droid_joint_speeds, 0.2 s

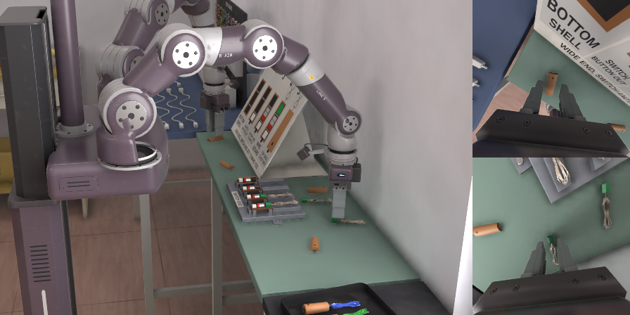R joints -6 45 32 62 0 41 24, 538 -139 34, 0 0 -100, 31 95 0, 25. L joints 47 42 19 93 1 25 159, 345 488 33, 1 0 -100, 43 -90 0, 34. Torso joints 700. Base. Camera 34 -1517 722, 17 92 -36, 98 -18 0

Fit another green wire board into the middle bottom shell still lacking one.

[0.00, 0.01, 0.01, 0.00, 0.00, -0.02, 0.00, 0.73, 0.00, 0.00, 0.00, 0.00, 0.00, 0.00, 0.00, 0.63, 0.000, 0.000, 0.000, 0.00]
